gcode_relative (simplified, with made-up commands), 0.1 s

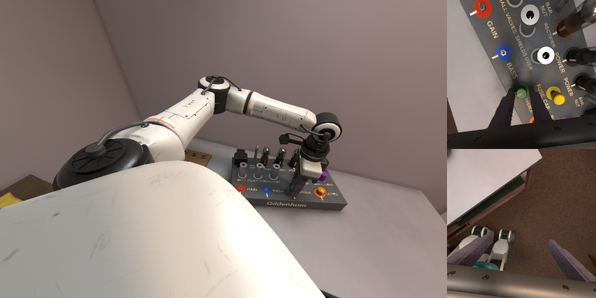R 330 -260 1093, 0 0 -100, 0 -100 0, 128. L 487 239 879, 0 0 -100, 74 67 0, 32. Base. Head 62 40. Camera 110 75 1337, 36 68 -64, 88 -47 0

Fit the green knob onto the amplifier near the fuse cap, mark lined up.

T2 G91 G1 X-0.1 Y-0.1 Z5.0 A0.0 B0.0 C0.0 S38.3
